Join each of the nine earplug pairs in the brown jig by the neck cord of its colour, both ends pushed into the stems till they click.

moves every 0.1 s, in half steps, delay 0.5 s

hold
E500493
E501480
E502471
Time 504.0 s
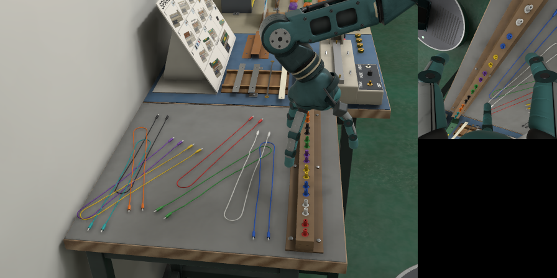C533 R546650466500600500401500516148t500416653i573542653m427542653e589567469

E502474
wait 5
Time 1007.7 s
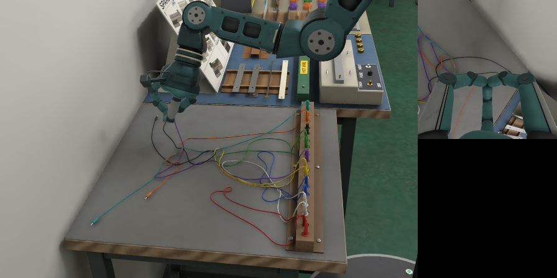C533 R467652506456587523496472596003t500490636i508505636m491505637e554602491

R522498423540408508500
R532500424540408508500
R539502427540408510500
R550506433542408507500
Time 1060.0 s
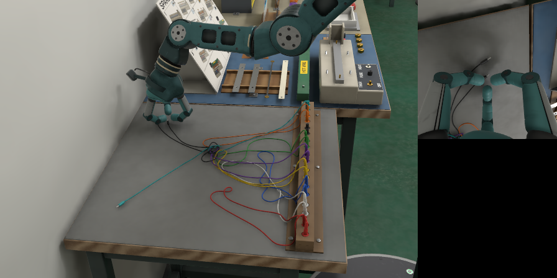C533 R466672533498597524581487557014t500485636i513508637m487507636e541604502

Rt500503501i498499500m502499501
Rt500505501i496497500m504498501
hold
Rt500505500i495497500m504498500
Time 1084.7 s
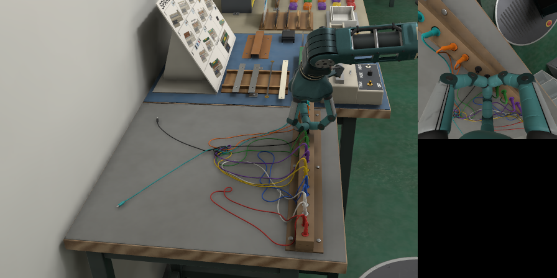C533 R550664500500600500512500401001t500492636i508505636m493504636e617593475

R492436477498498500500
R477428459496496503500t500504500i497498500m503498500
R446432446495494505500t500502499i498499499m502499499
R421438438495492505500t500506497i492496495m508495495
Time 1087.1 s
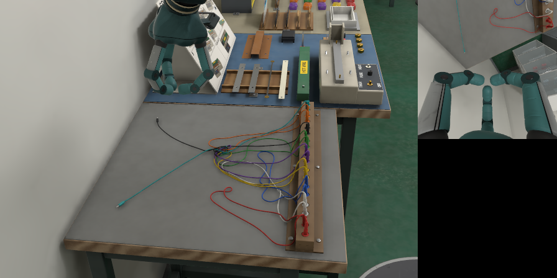C533 R480608445486597482536488408013t500485636i513507636m487508636e558556456

B523500500
R494504501 B538500499
B548500499
B553500499
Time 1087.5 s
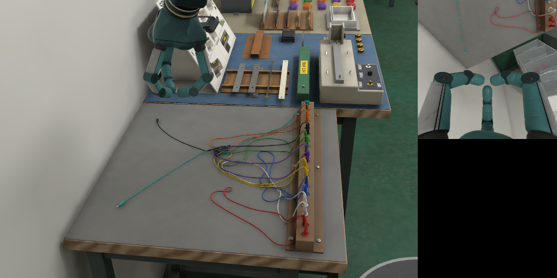C533 R480609445485597482536488408013t500485636i513507636m487508636e558557456

B551500499
B542500500
B529500500
B513500500
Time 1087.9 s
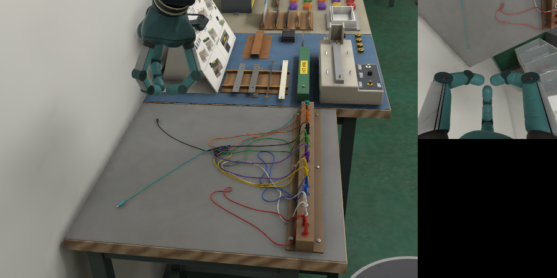C533 R472608446484597482536489408013t500485636i513507636m487508636e549557457

hold
hold
hold
hold
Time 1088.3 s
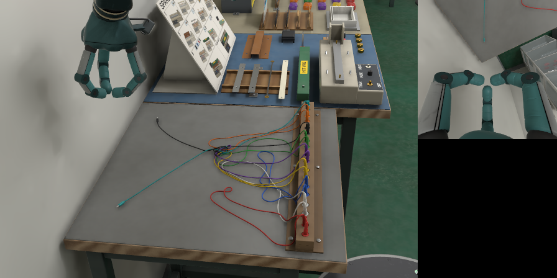C533 R448610451485597482536488407013t500485636i513507636m487508636e528556461

hold
hold
hold
hold
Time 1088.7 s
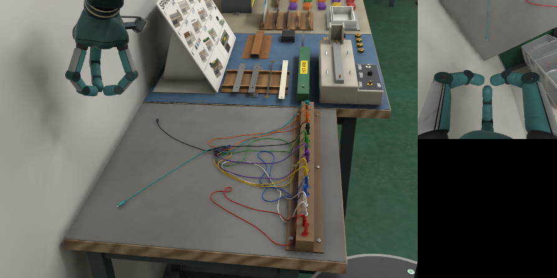C533 R446609451485597482536488407013t500485636i513507636m487508636e525556462

hold
hold
R498506500
R498514500e500514500
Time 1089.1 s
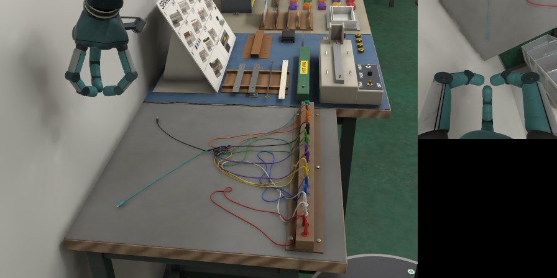C533 R446609451485597482536488407013t500485636i513507636m487508636e525557462

R500524500e500526500
R502532500e500536500
R500540500e500538500
R500550500e500542500
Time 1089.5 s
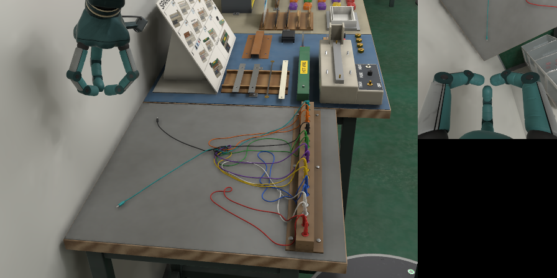C533 R446609451485597482536488407013t500485636i513507636m487508636e525557462

R500552500e500542500
R500544500e500540500
R500536500e500538500
R500536500e500538500
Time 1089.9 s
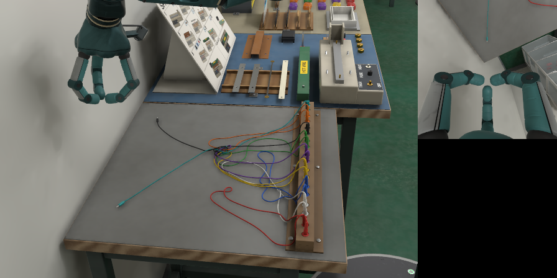C533 R446613451485597482536488407013t500485636i513507636m487508636e525561462

R500538500e500540500
R500540500e500542500
R500542500e500542500
R500540500e500540500
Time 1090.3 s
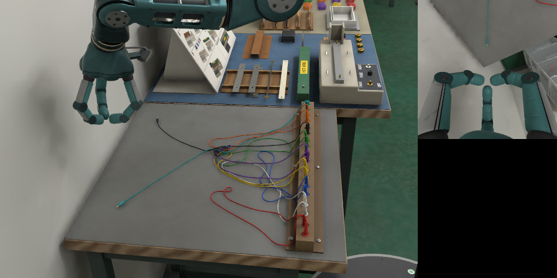C533 R446625451485597482536488407013t500485636i513507636m487508636e525570462

R500536500e500540500
R500538500e500540500
R500542500e500540500
R500540500e500540500
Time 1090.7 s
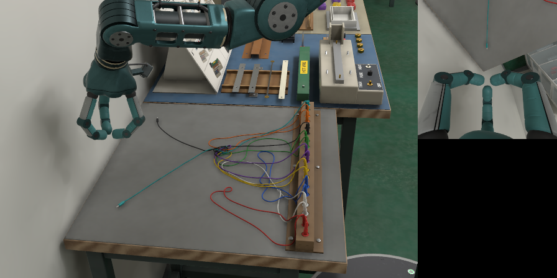C533 R446633451485597482536488407013t500485636i513507636m487508636e525579462

R500538502e500540500
R500538502e500540500
R500540500e500540500
R500542500e500540500
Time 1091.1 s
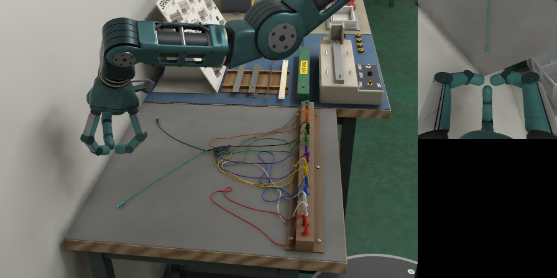C533 R446641451485597482536488407013t500485636i513507636m487508636e525588462

R500538500e500540500
R500538500e500540500
R500538500e500540500
R500534500e500540500
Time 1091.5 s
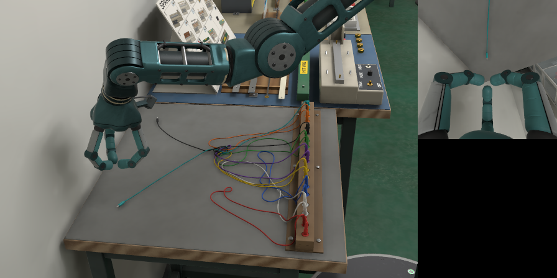C533 R446651451485597482536488407013t500485636i513507636m487508636e525597462

R500524500e498536500
R500514500e498522500
hold
hold
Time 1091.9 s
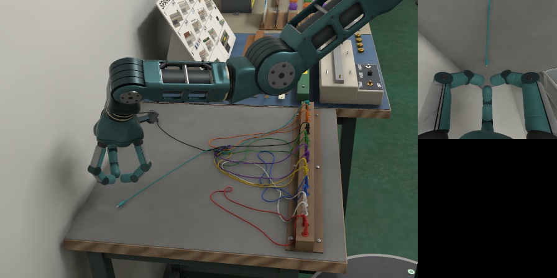C533 R446659451485597482536488407013t500485636i513507636m487508636e525606462

hold
hold
R498520498
R497536496
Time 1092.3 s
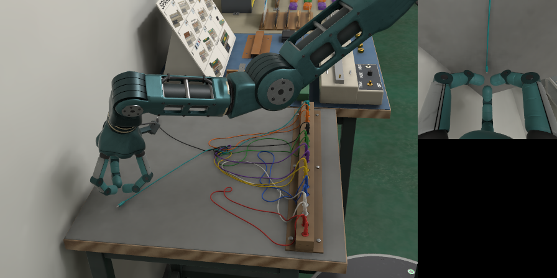C533 R446665451485597482536488407013t500485636i513507636m487508636e525613462

R497538494
R497532496498498500500
R498524498
R500516502
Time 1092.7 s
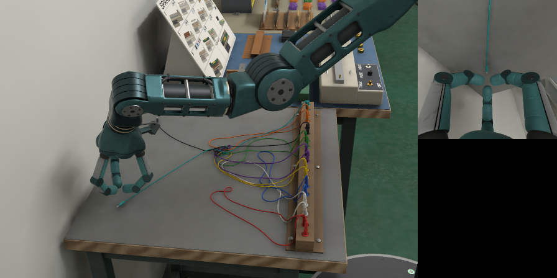C533 R446665451485597482536488407013t500485636i513507636m487508636e525613462

R500508500
hold
Rt500499501
Rt500502501i498499501m502499500
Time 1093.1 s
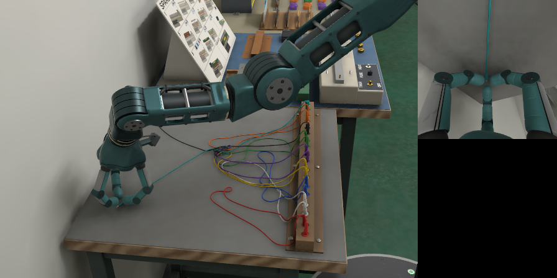C533 R445673450485597481537488408013t500485636i513507636m487508636e524612461

Rt500504501i496498501m504498501
R500504500500500500500m504498500
Rt500504500i496498500m504497500
Rt500499500i500500501m505497499
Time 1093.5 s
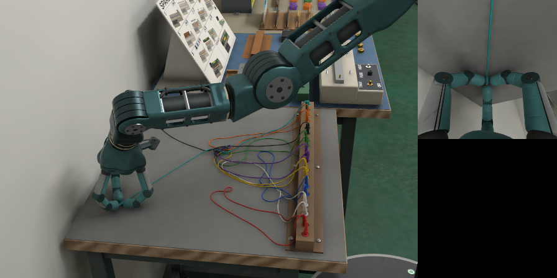C533 R445674450485597481537488408013t500485636i513507636m487508636e524611461

R502506500t500499500
Rm504497500
Rt500502499i497499498m501499499
Rt500504497i495497496m503498497
Rt500506496i492496494m505497495
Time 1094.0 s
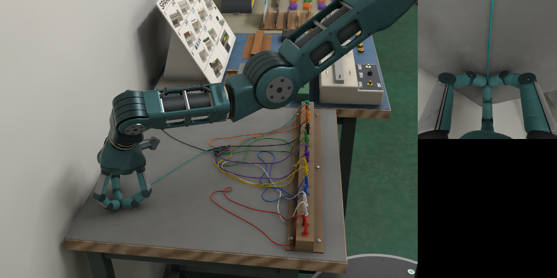C533 R445674450485597481537488408006t500489636i509505636m490506637e524612461

hold
Rt500505497i493496495
hold
hold
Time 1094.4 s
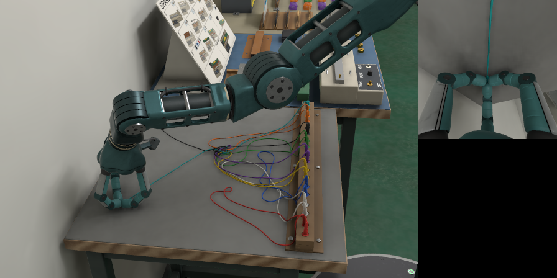C533 R445674450484597481537488408003t500489637i509505637m494504636e524612461

R500494502
R500480502
R500466500
R500462500
R500474500
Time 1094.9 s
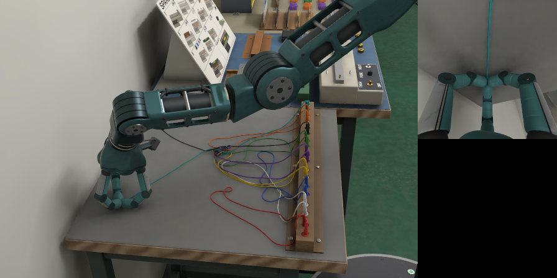C533 R445674450485597481537488408002t500490636i509505636m493504635e524612461

hold
R500500500
hold
hold
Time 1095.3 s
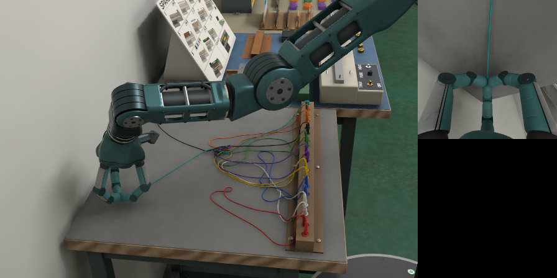C533 R445669450485597481537488408002t500490636i509505636m494504635e524612462

R500494500
R500484500e500484500
R500472500e500470500
R500464500e502462500
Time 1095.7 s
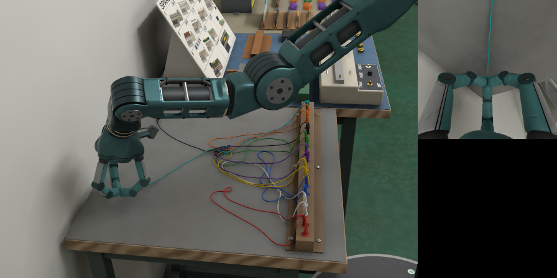C533 R445667450485597481537488408002t500490636i509505636m494504635e524612462

R502456500e500462500
R502450500e500460500
R500452500e500458500
R500458500e500458500
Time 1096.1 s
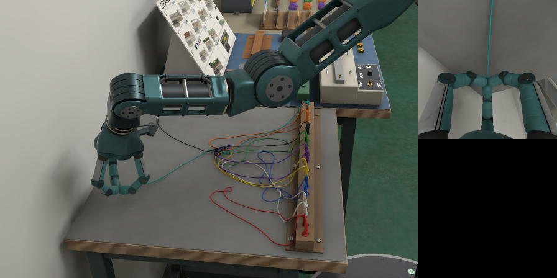C533 R445664450485597481537488408002t500490636i509505636m494504635e524611461

R500460500e500458500
R500460500e500458500
R500458500e500458500
R500460500e500458500
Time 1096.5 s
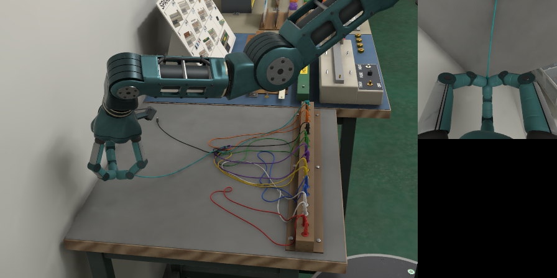C533 R445654450485597481537488408002t500490636i509505636m494504635e524602461

R500460500e500458500
R500458500e500458500
R500456500i492497495m505498497e500458500
R500458500i492497495e500458500
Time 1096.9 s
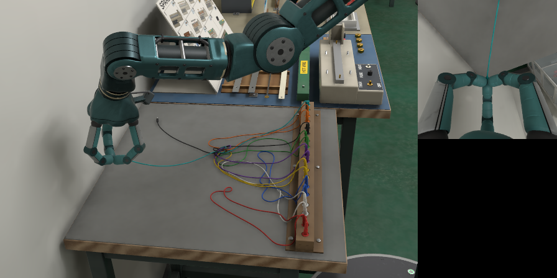C533 R445645450485597481537488408002t500490636i509505636m494504635e524593461

R500458502i492497495e500458500
R500458502i492497495e500458500
R500458500i492497495e500458500
R500460500i492497495e500458500
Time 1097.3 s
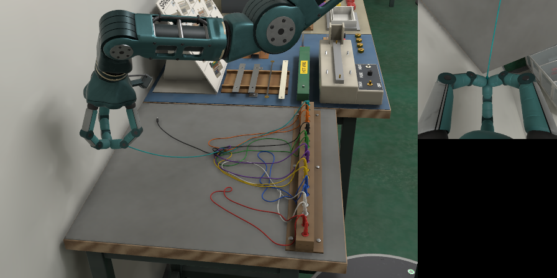C533 R445636450485597481537488408002t500490636i509505636m494504635e524584461

R500460500i492497495e500458500
R500464500i492497494e500458500
R500472500i492498494e500460500
R500482500i492498494e500474500
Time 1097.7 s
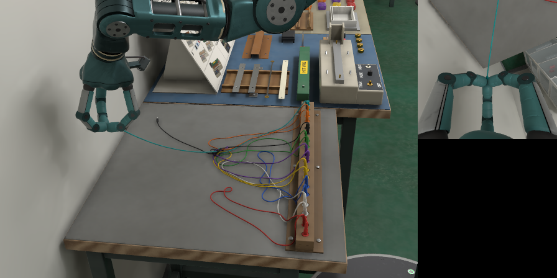C533 R445627450485597481537488408002t500490636i509505637m494504635e524575462

Ri492498494
Ri492498494
Ri493498495m504498498
Rt500504498i494499496m503499499
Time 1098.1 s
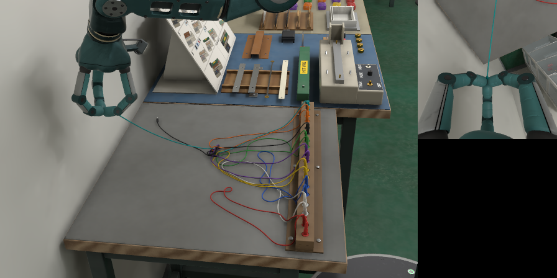C533 R445619450485597481537488408002t500490636i508505637m494504635e524565461

Ri494499496
Ri494499496
R500502514498512502500i494499496m503499498
R498506539497530507500i494499496
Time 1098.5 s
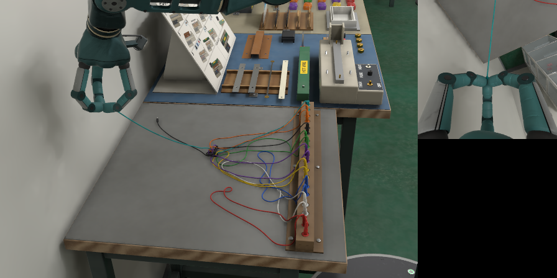C533 R445617450485597481537488408002t500490636i509505637m494504635e524562461

R500514569490552512500i494499496
R500522593483572517500i494499496
R499526614477584520500i494499496
R500528622469590521500t500504497i493498495m504498498
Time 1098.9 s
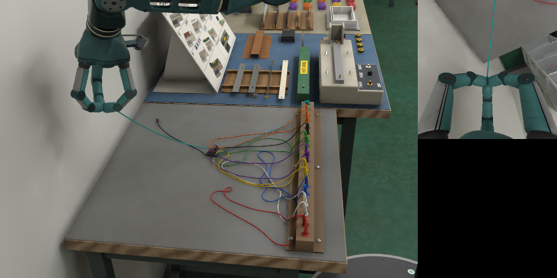C533 R445617450484597481536488408002t500490636i509505637m494504636e524562461

R507528625467590520500i493498494m504498497
R517528623466588516500t500505496i492498494m505498497
R528526619467588512500i492498494
R540526615469586509500i492498494
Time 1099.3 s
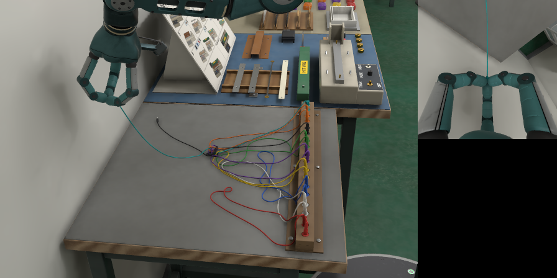C533 R444621467466593483495480402002t500490636i509505637m494504636e527568468

R550526613473584507500i492498494
R555526610477580506500i492498494
R562526605479580508500i492498494
R570526600481580507500i492498494
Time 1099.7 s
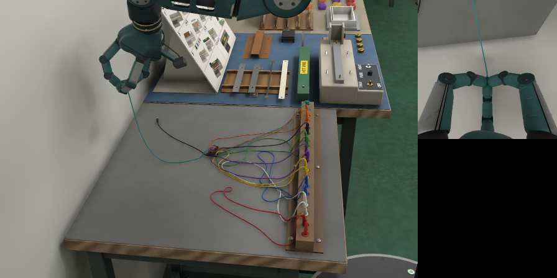C533 R446627494445583491441454434002t500490636i509505637m494504636e533575482

R579524594481580507500i492498494
R586524587479580508500i492498494
R594526577477580506500i492498494
R601528568474582504500i492498494m505498497
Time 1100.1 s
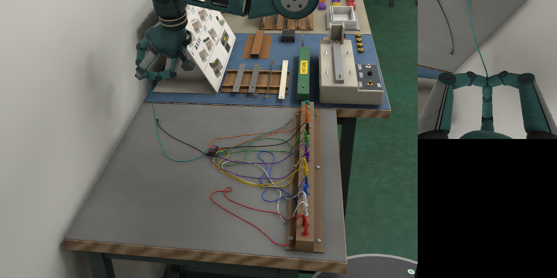C533 R457632519441580512419441491002t500490636i509505637m494504636e540580492

R607528555474582502500i492498494m505498497
R611528546476580500500i492498494m505498497
R615528533477580496500i492498494m505498497
R620528524477582494500i492498494m505498497
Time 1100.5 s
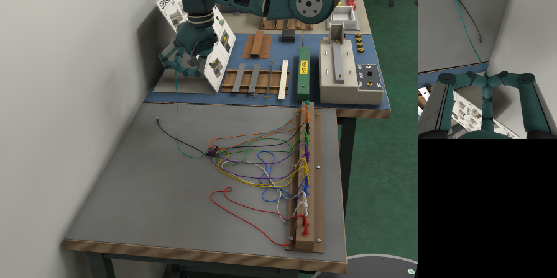C533 R475638540450580533435440547002t500490636i509505637m494504636e550585499

R622526512475584494500i492498494m505498497
R622522500473588494500i492498494m505498497
R621518484470592493500i492498494m505498497
R618514468468592493500i492498494m505498497
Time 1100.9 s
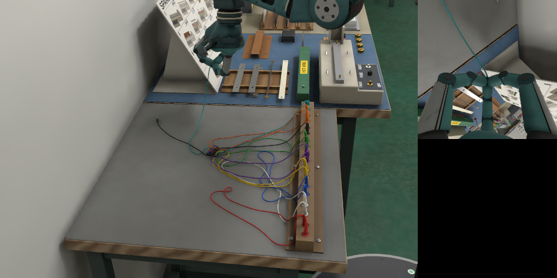C533 R500644552473587541477453585002t500490636i509505637m494504636e562590502

R611510451464592490500i492498494m505497497
R605506436461592486500i492498494
R596504431460588482500i492498494
R588504434464578478500i492498494
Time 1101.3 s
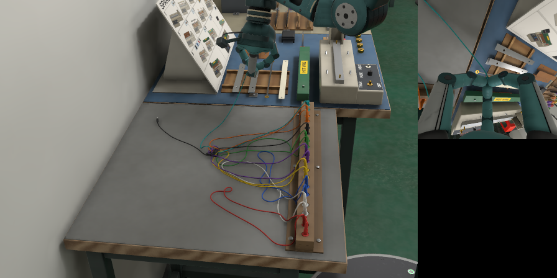C533 R527650553501595530535471589002t500490636i509505637m494504636e574594501

R566510448472560478500i492498494
R543518464483538483500i492498494
R521516482490518490500i492498494
Ri492498494
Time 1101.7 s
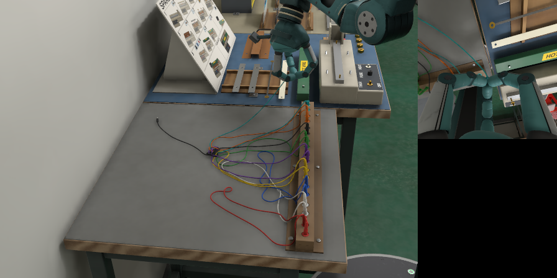C533 R552652540519598495585486551002t500490636i509505637m494504636e585598495

Ri491498494
R500500500502500500500i491498494
Ri491498494m505498497
Ri491498494
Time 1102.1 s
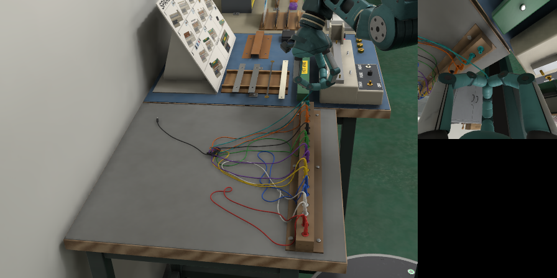C533 R565654529524592468596481518002t500490636i509505637m494504636e590599489

Ri491498494
R498500502i491499494
R483508507i491499494
R466518512i491499494
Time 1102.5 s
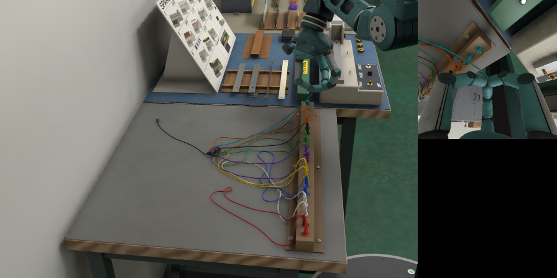C533 R565655529525591468596480517002t500490636i509505637m494504636e590599489

R467530512i491499494
R479540508i491499494
R490536504500500500500i491499494
R498524500i491499494
R500516500i491499494
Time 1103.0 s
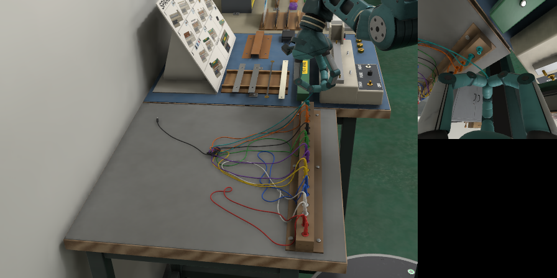C533 R564655530525591468596480517002t500490636i509505637m494504636e589599489

R500512500t500504497i491499494
R500514498i492499495
R500516498i492499495m505498497
R500516500i492499495m504498497
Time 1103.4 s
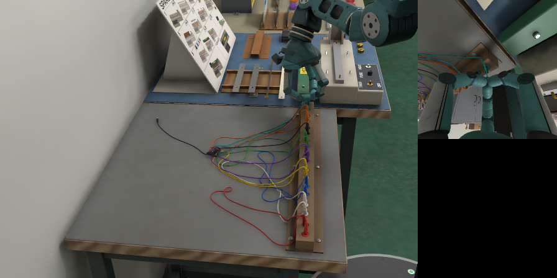C533 R559663532525591467596479517002t500490636i509505637m494504636e587598493

R498514502t500503499i493499496m505497496
R495510505i493499496
R493504507i492499496m506497495
R491502510i492499496m504497496
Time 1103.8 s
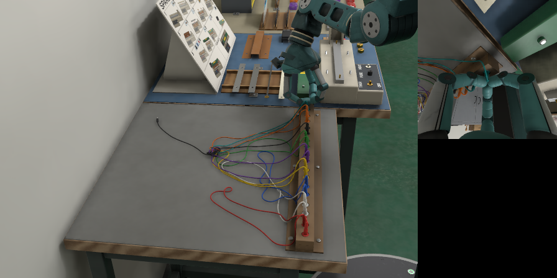C533 R559665532525591468596480517001t500490635i508505636m494504636e587598494

R490502512i492499496
R490502512i492499496
Ri492499496m505497496
Ri492499496m507496494
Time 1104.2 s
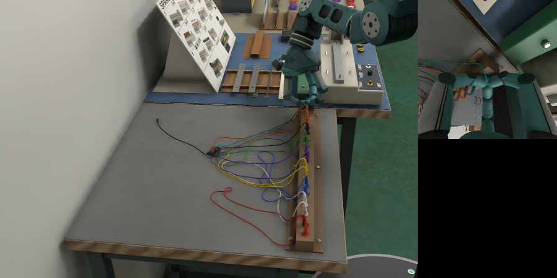C533 R559667532525591468596480517001t500490634i509505635m494503635e587598494

Ri492499497
Rt500505498i491499495m509495492
Rt500509494i484495489m514492487
Rt500513491i479492483m519489481
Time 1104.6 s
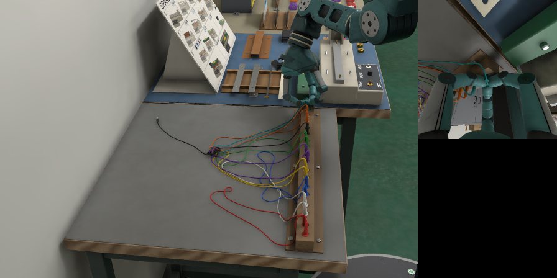C533 R559667532525591467596479517002t500490635i509505635m494504635e586598495

Ri479492483m519489480
R491500510i480492483
R495498507i480492483
R498494502i480492483m518490481
R498486500i479492483m518490480
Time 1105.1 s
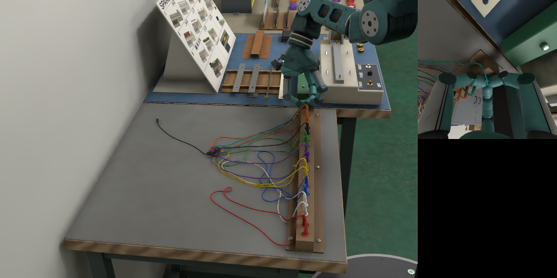C533 R559667532525591467596479517001t500491635i508505635m494503635e586598495

R500478498i479492483m518490480
R502466498503498506500t500510493i483494487m515491484
R504460497508494513500t500509495i484496490m514492486
R504472499523486527500t500509494i484495488m515492485
R502490500535478541500t500511492i482494486m516491482
